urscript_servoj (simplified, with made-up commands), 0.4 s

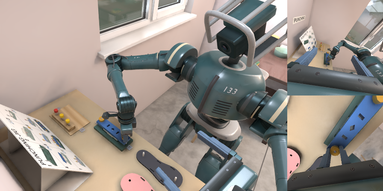R joints 68 53 -78 120 -104 91 99, 379 -199 62, -1 1 -100, -55 -84 0, 27. L joints 72 31 -25 77 -54 89 -28, 497 122 444, -13 -98 -18, -96 8 27, 110. Torso joints 366. Base. Camera 722 197 782, -56 -51 -66, -73 68 9
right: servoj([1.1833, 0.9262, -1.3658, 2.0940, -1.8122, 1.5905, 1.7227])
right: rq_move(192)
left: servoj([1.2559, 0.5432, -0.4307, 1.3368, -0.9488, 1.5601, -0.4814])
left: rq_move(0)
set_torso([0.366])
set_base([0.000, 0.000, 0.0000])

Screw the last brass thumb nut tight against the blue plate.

right: servoj([1.1704, 0.9223, -1.3498, 2.0912, -1.8246, 1.6015, 1.9187])
right: rq_move(255)
left: servoj([1.2565, 0.5428, -0.4312, 1.3349, -0.9491, 1.5605, -0.4822])
set_base([0.000, 0.000, -0.0001])
